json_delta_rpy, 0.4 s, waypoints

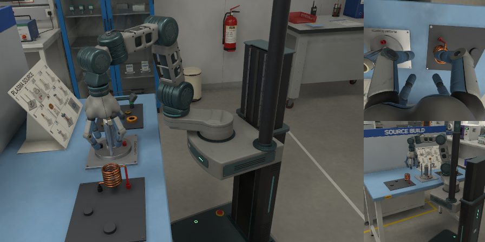R 502 69 1047, -1 -1 -100, 85 52 -1, 70, tips 0 -45 158, 45 0 157, 0 45 158, -45 0 157. Base. Camera 601 934 1552, -34 -81 -47, -92 40 -3

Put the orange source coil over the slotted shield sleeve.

{"arm": {"position": {"x": 13.3, "y": 61.7, "z": -39.5}, "rotation": {"roll": 0.5, "pitch": -0.2, "yaw": -3.2}, "thumb": {"thumb_x": 0.0, "thumb_y": 0.8, "thumb_z": -0.1}, "index": {"index_x": 0.4, "index_y": 0.0, "index_z": -0.1}, "middle": {"middle_x": 0.0, "middle_y": -0.3, "middle_z": -0.8}, "ring": {"ring_x": -0.1, "ring_y": 0.0, "ring_z": -0.1}}}
